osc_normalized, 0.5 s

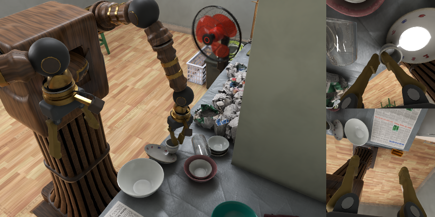R 429 -222 369, 0 0 -100, 0 -100 0, 100. L 458 164 46, -6 -9 -99, -40 -91 11, 4. Camera 886 -481 829, -47 62 -63, 81 58 -4

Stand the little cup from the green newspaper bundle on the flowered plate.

[-0.003, -0.001, 0.001, 0.000, 0.000, 0.000, -1.00, 0.000, 0.002, 0.071, 0.000, 0.000, 0.000, 0.99]
